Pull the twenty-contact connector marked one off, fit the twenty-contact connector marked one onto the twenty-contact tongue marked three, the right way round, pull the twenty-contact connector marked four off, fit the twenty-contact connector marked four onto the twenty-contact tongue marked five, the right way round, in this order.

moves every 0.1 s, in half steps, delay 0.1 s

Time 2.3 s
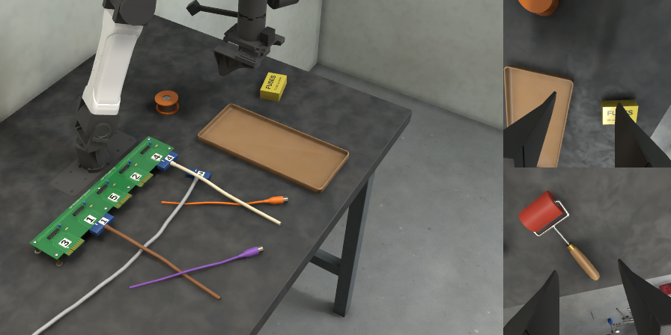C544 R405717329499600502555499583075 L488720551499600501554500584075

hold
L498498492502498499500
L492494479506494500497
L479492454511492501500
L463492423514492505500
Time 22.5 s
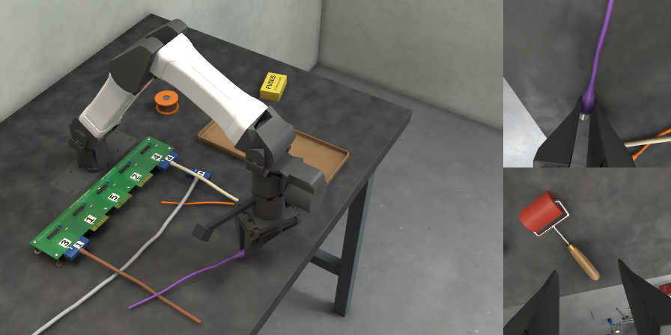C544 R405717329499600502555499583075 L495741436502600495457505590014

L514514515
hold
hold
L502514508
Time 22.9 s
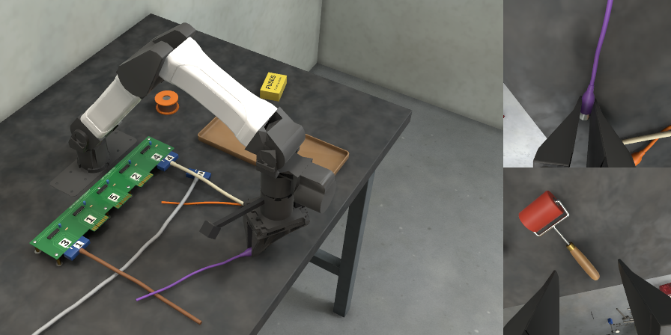C544 R405717329499600502555499583075 L498743438501600496461504592014

L500520508503500503520
L497522511
L493516512505498505524
L493486514503500503500
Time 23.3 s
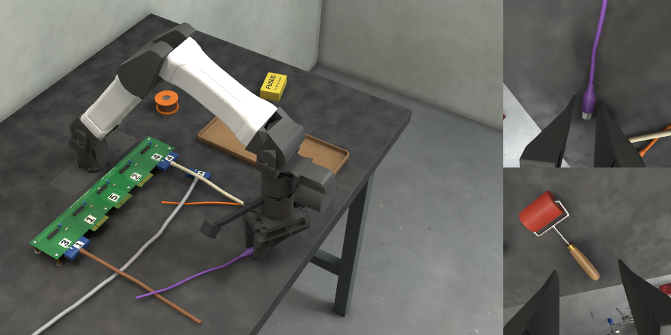C544 R405717329499600502555499583075 L498743438502600496461504592034

L493450514502500501508
L487420514499504502500
L485396514495510503503
L476400527493522506500
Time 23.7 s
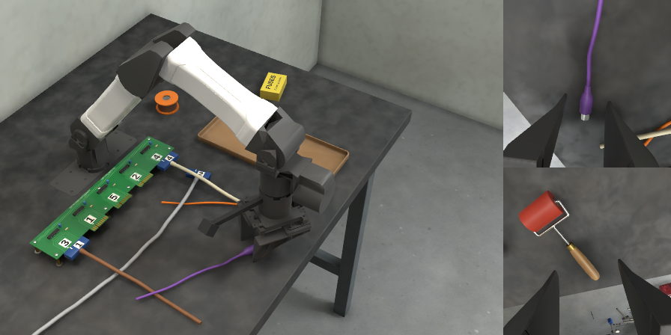C544 R405717329499600502555499583075 L496741439499600497461502592050

L462418545493532512500
L447446566496542518500
L437468581498550523503
L430484589501556527500
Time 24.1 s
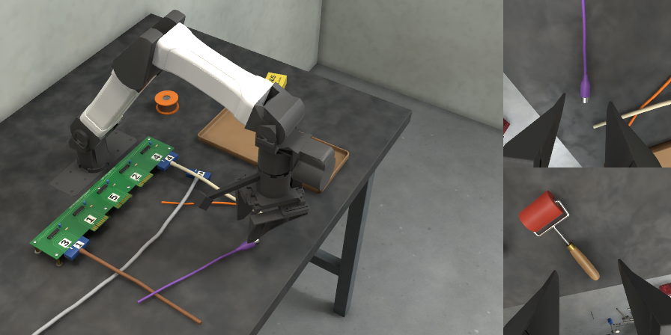C544 R405717329499600502555499583075 L494731443496600496470503595053

L426490594501558527500
L429490600503560526500
L432488603502560524503
L437484604502560524500
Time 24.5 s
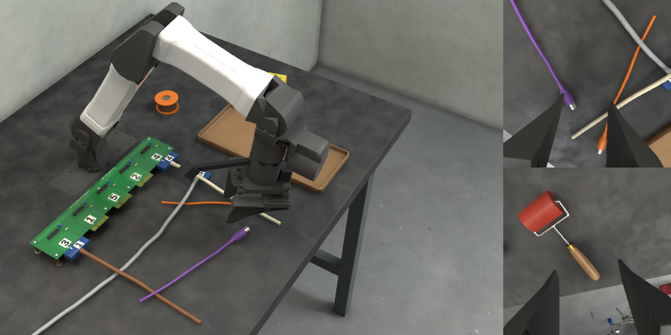C544 R405717329499600502555499583075 L485731455483598501493498600056

L438484603502560522500
L438484601504560522500
L435484600504560524500
L437484599502560524500
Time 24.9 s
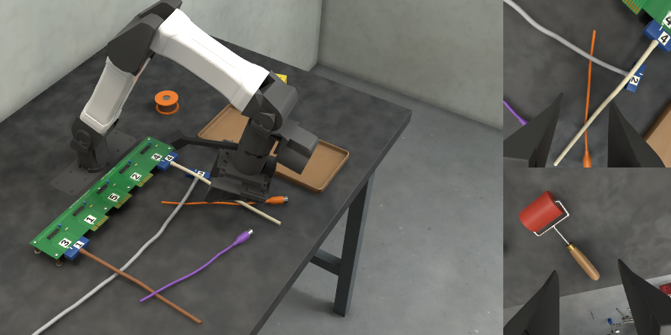C544 R405717329499600502555499583075 L477731468472596508518497598059

L439486599502558524503
L440488594502554524500
L444488585504548522500
L454490568503536518500
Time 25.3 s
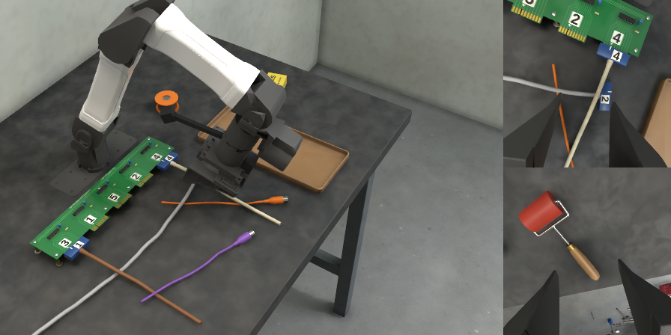C544 R405717329499600502555499583075 L468731481463591517541500591062

L465490549
L478490533502516506500
hold
hold
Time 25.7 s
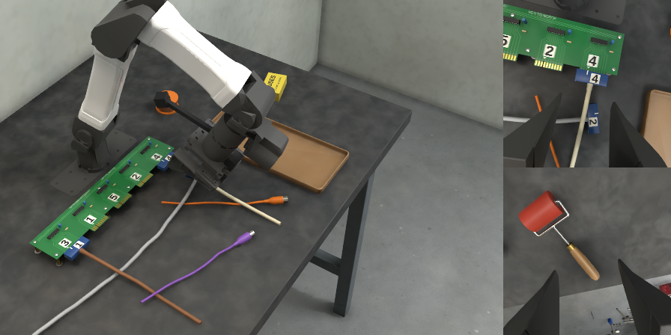C544 R405717329499600502555499583075 L461731488458588523553503585062

hold
L501506510500502494500
L503522510499502490500
L498538515499502488500
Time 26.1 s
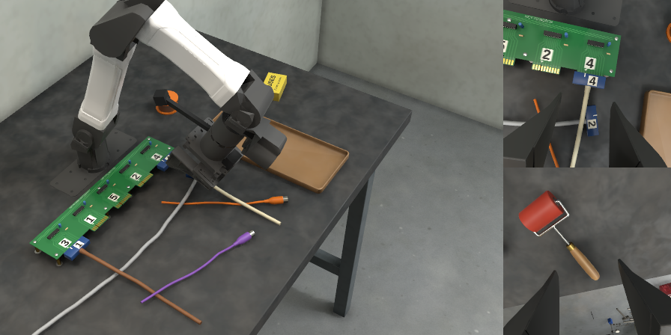C544 R405717329499600502555499583075 L461730489459588524554503584062

L495550520
L492554523499502488500
L489550522499502490500
L488536518500502492500
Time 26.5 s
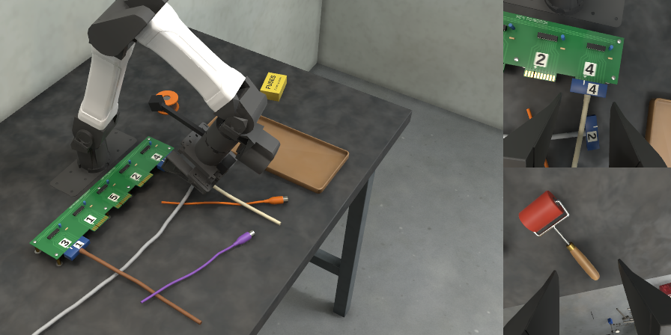C544 R405717329499600502555499583075 L458736491459588524555502584062

L491524515500502494500
L497512511
hold
hold
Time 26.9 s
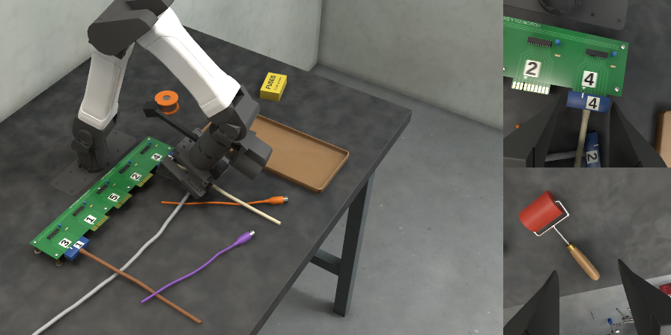C544 R405717329499600502555499583075 L455741493458587525555502584062

hold
L505500505498502494460
L503500505498502494460
L503500505498500494460
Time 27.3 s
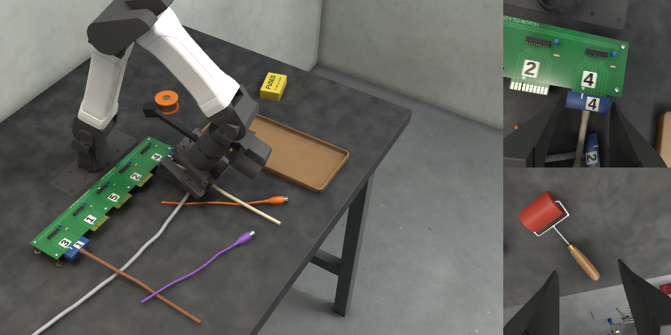C544 R405717329499600502555499583075 L455741493459588525555502584056

L503500505500500494490
L512502499498498492490
L549516466487484474490
L586530434475472459500
L595532427474468455500
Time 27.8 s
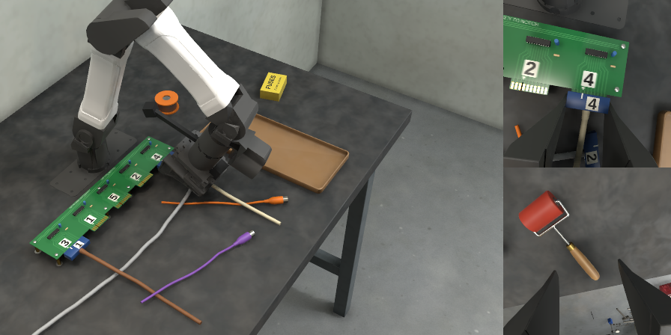C544 R405717329499600502555499583075 L455741493459588525555502584047

L597532431474476455500
L599530443479506458500
L602526454483534459500
L602526456485542459500
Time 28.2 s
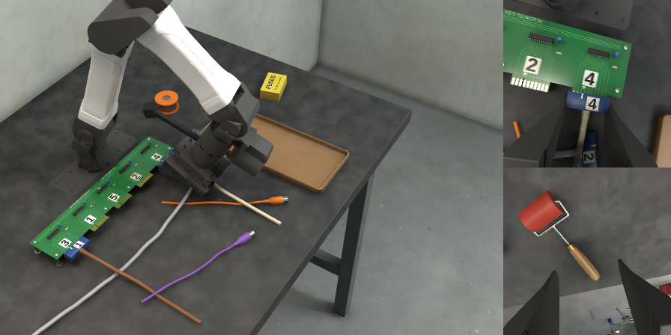C544 R405717329499600502555499583075 L456741492459589522551502586047

L598524457483534459500
L580518458483494465500
L560512455482458472500
L556512454483452474500
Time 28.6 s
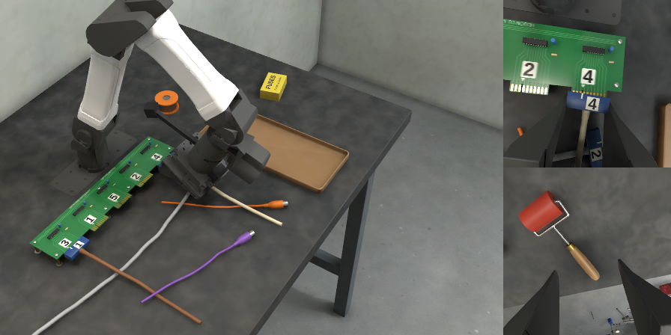C544 R405717329499600502555499583075 L456741492461588527561502579047

L554510455485462475500
L544508472489498482500
L516500500501530498500
L501496512505538505500
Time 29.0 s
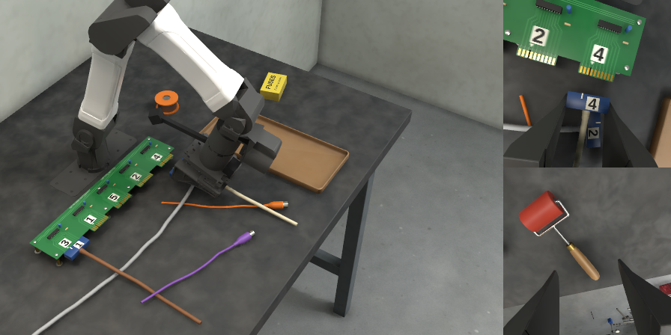C544 R405717329499600502555499583075 L462742488467593517548501588047

L499496513506532507500
L500496506506512509500
L498496499506494513500
L494492500508490516500
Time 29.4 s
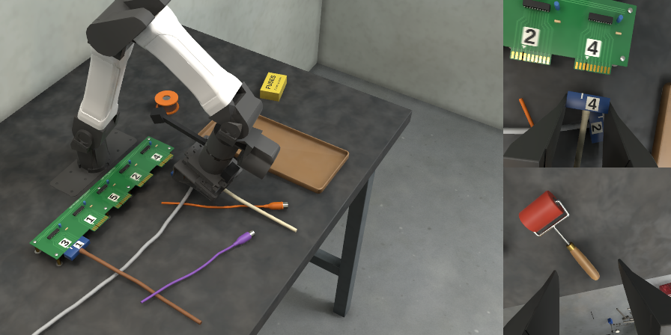C544 R405717329499600502555499583075 L463742488469593521558501581047

L492488500508492516500
hold
L488486503
L490490503
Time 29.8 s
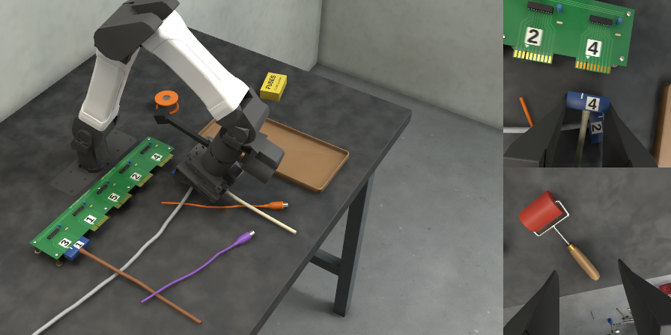C544 R405717329499600502555499583075 L462741488464590523556501583047

hold
hold
L495476495498496501500
L491454490495496497500
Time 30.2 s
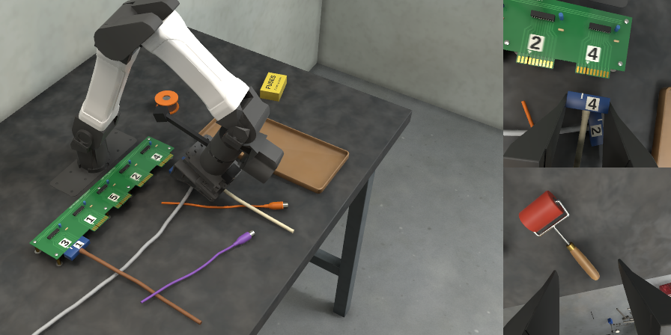C544 R405717329499600502555499583075 L461740489462589524556502583047

L485422481492494492500
L478394471488492487500
L464386452486488485500
L445398432486486487500
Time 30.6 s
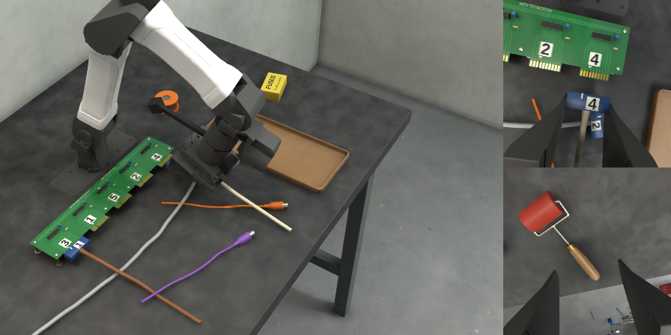C544 R405717329499600502555499583075 L461732487466592520555502584047

L419432414491486496500
L402466404495488505500
L404498395498490509500
L412526393501492510500
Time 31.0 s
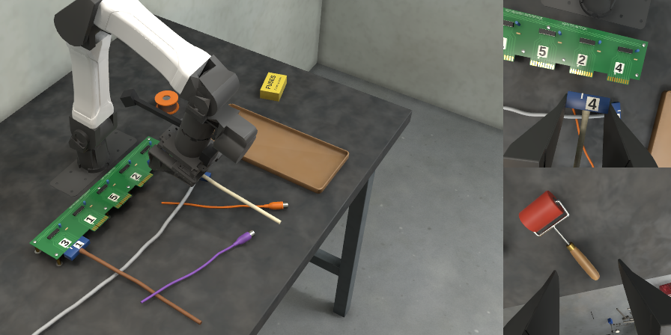C544 R405717329499600502555499583075 L452723475470594515555504584047

L432554408503494512500
L459580422504496514500
L482602449507496517500
L497606472507498517500
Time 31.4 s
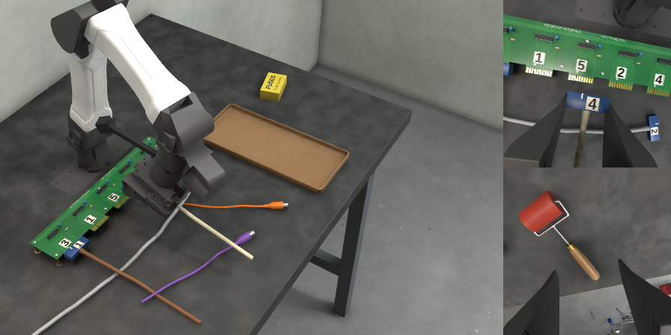C544 R405717329499600502555499583075 L442729463465592518556505583047

L495586489506498513500
L486560495504500509500
L483534498504500507500
L485516500
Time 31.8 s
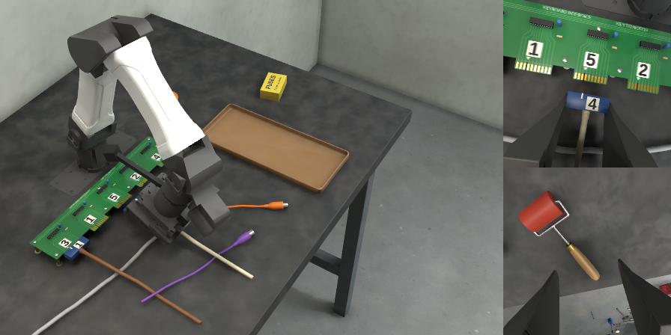C544 R405717329499600502555499583075 L441740461459588522555505583047

hold
hold
hold
hold
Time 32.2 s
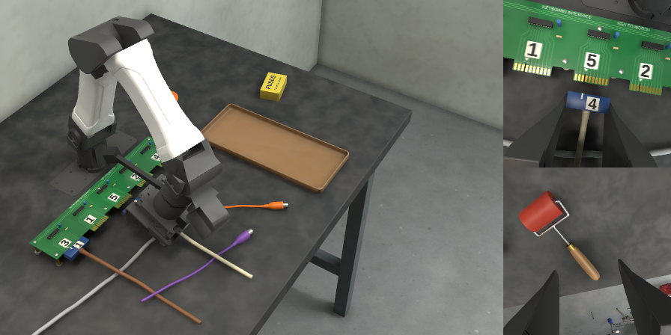C544 R405717329499600502555499583075 L440741461458588523556505583047

L490500501498488501500
L490494501496478499500
L486492504496476499500
L486490504
